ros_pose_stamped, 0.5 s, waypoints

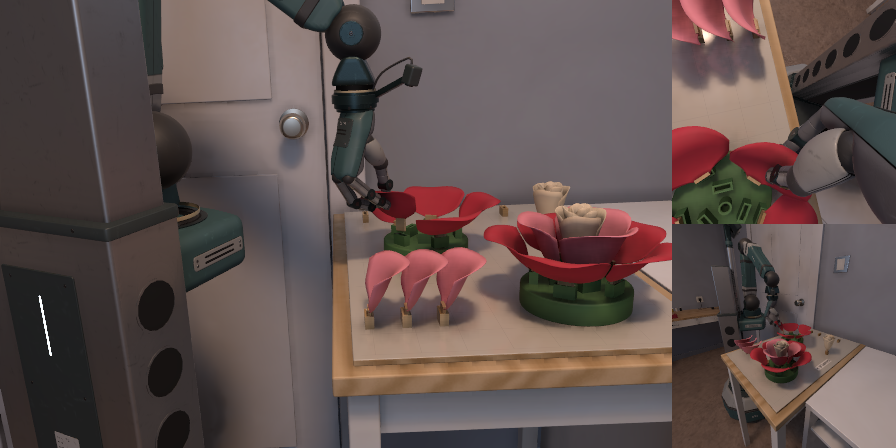R 197 -308 113, 53 -27 -80, -71 37 -60, 0, tips 15 39 124, 21 51 126, 5 52 124. Base. Camera -610 -664 329, 85 46 -27, 46 -88 -5
pose: {position: {x: 0.1966, y: -0.3080, z: 0.1129}, orientation: {x: -0.492, y: 0.811, z: -0.270, w: 0.165}}
gripper: {position: 0.0000}
thumb: {thumb_x: 0.0146, thumb_y: 0.0392, thumb_z: 0.1243}
index: {index_x: 0.0209, index_y: 0.0506, index_z: 0.1255}
middle: {middle_x: 0.0046, middle_y: 0.0520, middle_z: 0.1240}
base: {forward: 0.0000, left: 0.0000, turn_left: 0.000}

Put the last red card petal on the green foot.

pose: {position: {x: 0.2016, y: -0.3044, z: 0.1096}, orientation: {x: -0.472, y: 0.823, z: -0.274, w: 0.158}}
thumb: {thumb_x: 0.0159, thumb_y: 0.0496, thumb_z: 0.1208}
index: {index_x: 0.0203, index_y: 0.0457, index_z: 0.1236}
middle: {middle_x: 0.0046, middle_y: 0.0480, middle_z: 0.1220}
base: {forward: 0.0000, left: 0.0000, turn_left: -0.001}
